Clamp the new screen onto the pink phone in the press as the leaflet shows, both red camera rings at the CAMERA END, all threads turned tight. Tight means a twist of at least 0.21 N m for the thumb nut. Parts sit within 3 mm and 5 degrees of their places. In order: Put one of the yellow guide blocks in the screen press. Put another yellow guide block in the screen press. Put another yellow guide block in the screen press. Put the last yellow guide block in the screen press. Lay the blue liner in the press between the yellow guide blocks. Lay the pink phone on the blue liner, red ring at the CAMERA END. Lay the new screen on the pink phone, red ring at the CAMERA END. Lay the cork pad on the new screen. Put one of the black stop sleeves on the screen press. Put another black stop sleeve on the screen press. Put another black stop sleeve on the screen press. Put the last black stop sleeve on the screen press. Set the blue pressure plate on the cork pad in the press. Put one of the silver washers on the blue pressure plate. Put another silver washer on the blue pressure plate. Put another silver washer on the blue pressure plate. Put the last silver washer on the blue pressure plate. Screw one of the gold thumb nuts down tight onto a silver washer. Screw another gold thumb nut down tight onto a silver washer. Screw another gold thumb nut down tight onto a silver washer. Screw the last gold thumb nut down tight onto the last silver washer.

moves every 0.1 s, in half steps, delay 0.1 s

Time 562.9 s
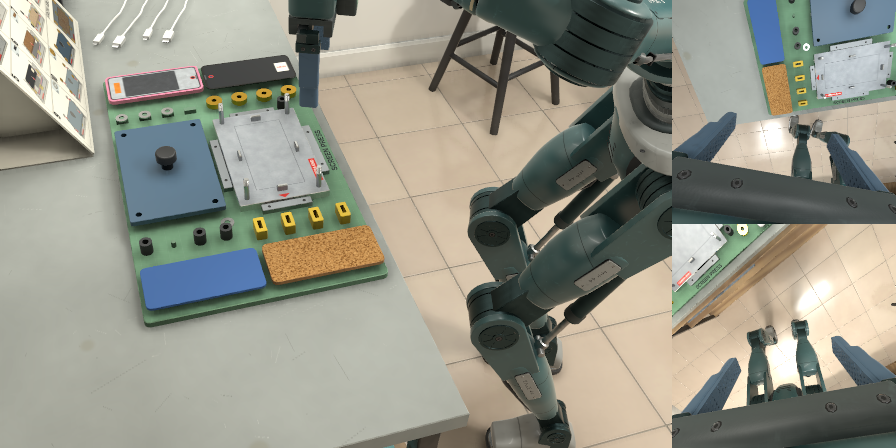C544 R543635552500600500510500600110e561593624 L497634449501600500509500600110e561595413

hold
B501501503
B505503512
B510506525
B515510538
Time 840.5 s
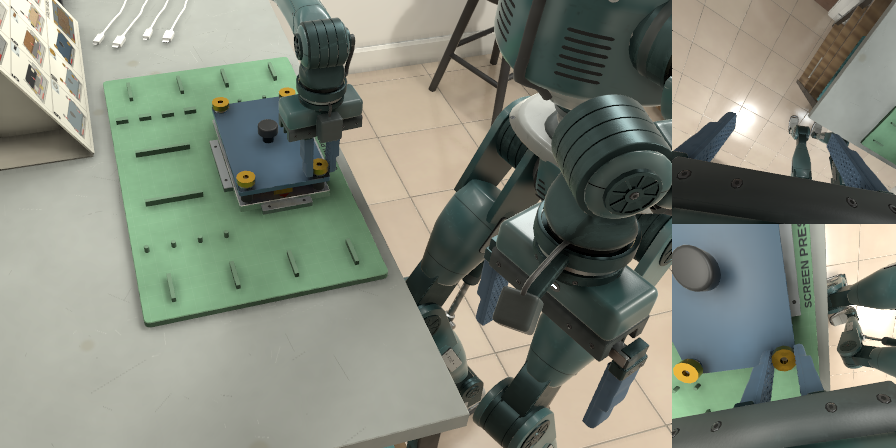C544 R498697481499600500597501526025e482645554 L545634347501600500441500581110e617593362

R501500498498618499500e504508501
R501500498498618499500
R501500498500620500500
R501500498500620500500
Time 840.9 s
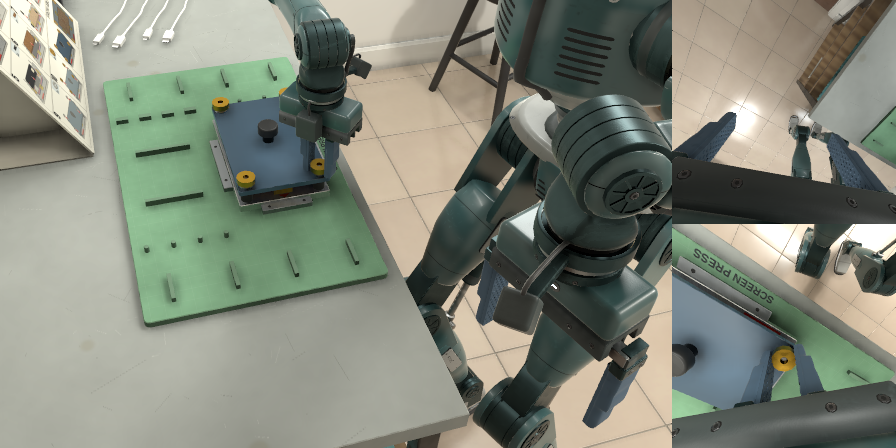C544 R498697481499600500583501444025e483647554 L545634347501600500441500581110e617593362

R501500498500620500500
R501500498500620500500
R501500498500620500500
R501500498500618500500
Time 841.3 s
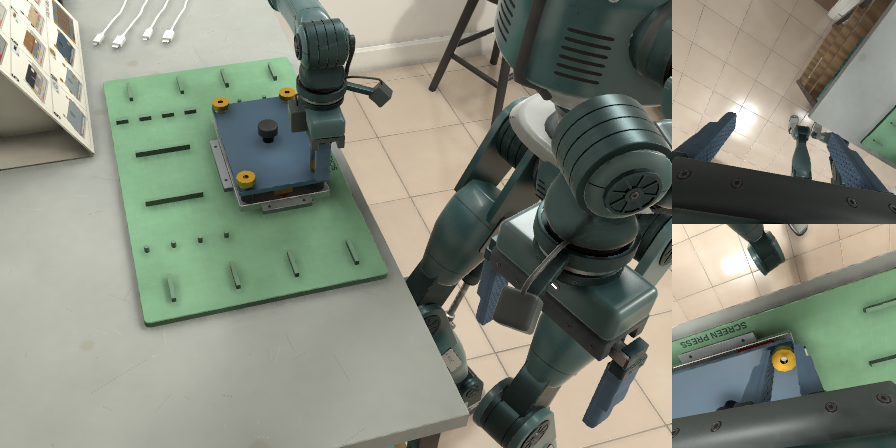C544 R498697481499600500510500401025e484651554 L545634347501600500441500581110e617593362

R501500498500610500500e504512499
R501500498500572500500
R501500498500530500500
hold
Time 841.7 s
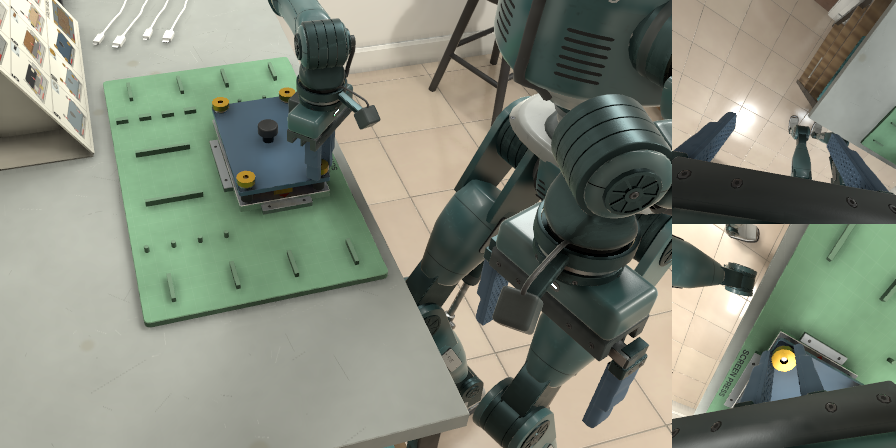C544 R498697481499600500450500413025e485654554 L545634347501600500441500581110e617593362

hold
R498500499498502499535
hold
R500500500500502500500
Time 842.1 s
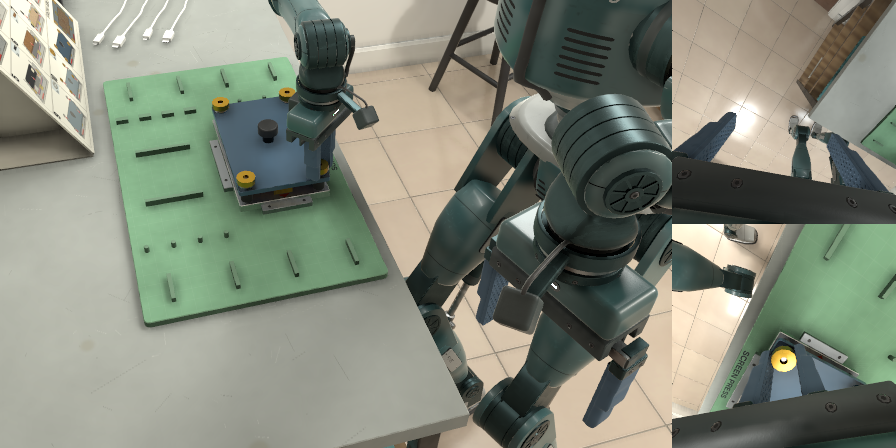C544 R498697481500600500450499414031e485654554 L545634347501600500441500581110e617593362

hold
R500500500
hold
hold
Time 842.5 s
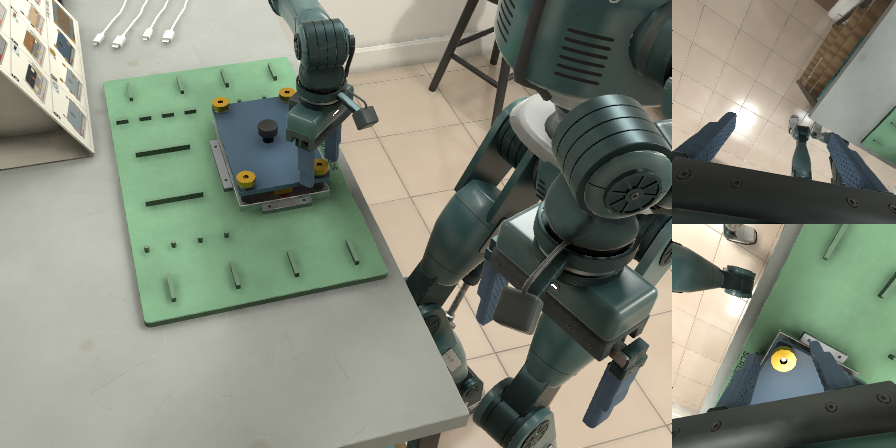C544 R498697481500600500449500414060e485654554 L545634347501600500441500581110e617593362

hold
R500496500
R500476500
R500450500
R500422500e474454488
R500408500500494500500e466424488
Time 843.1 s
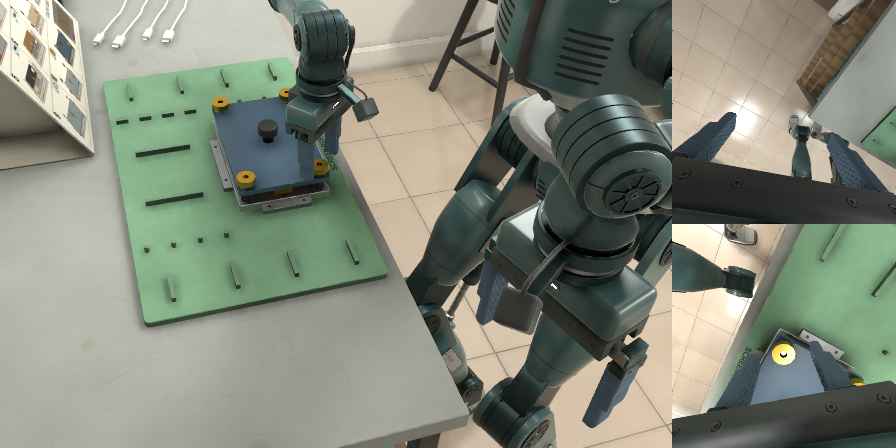C544 R498692481500600500449499414060e484652553 L545634347501600500441500581110e617593362

R499418502500466500500e471420493
R502438501500436500500e481438494
R501450502500420500500e487444494
R503452503500418500500e491460495
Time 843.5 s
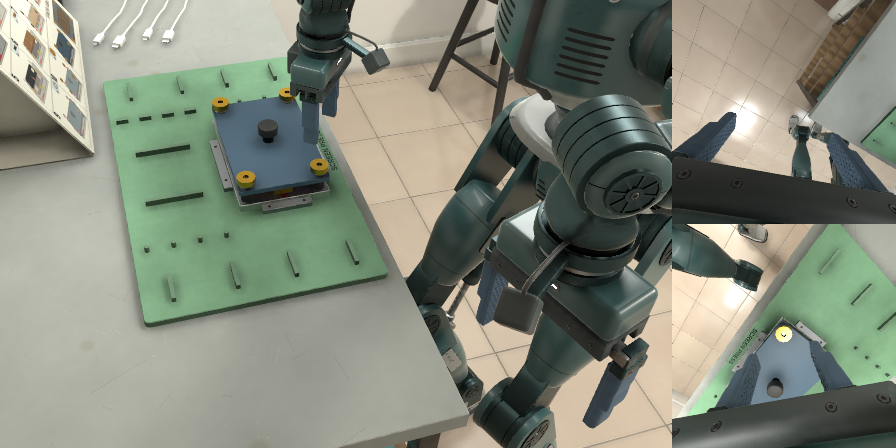C544 R498674481499600499478499403060e478635551 L545634347501600500441500581110e617593362

R508454507500420500500e494458500
R515460513501422498500e497462503
R518476516502436501500e498476506
R518492516500452500500
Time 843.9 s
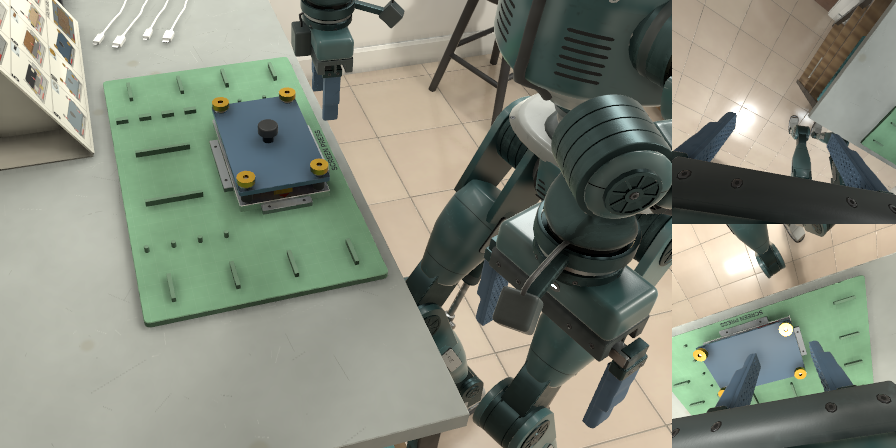C544 R500665482499600499528500404060e477629552 L545634347501600500441500581110e617593362

R512500510500474500500
hold
hold
hold
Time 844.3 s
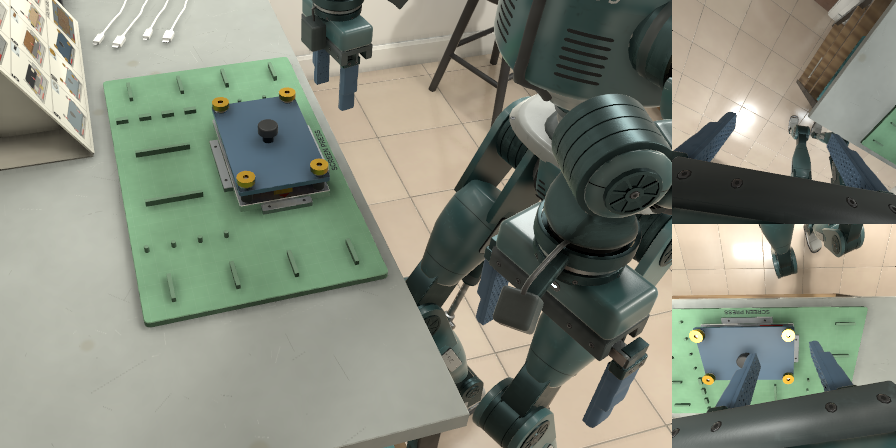C544 R503664485499600500549500413060e477628553 L545634347501600500441500581110e617593362

hold
hold
hold
hold
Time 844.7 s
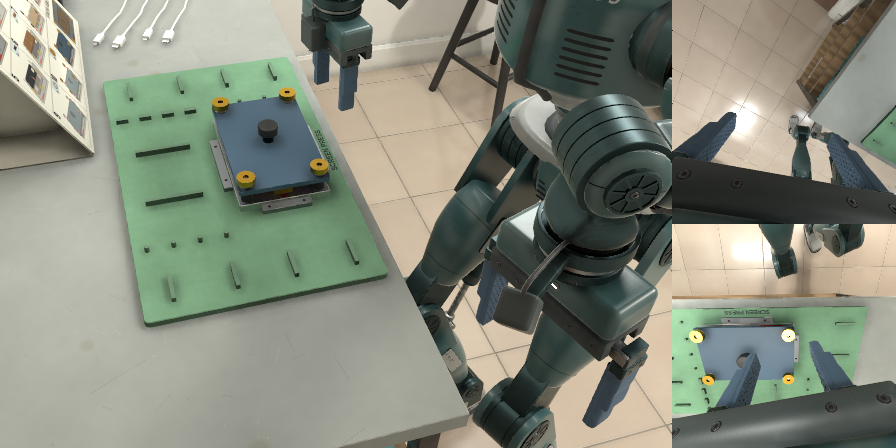C544 R503664485499600500549500413060e477628553 L545634347501600500441500581110e617593362

hold
hold
hold
hold
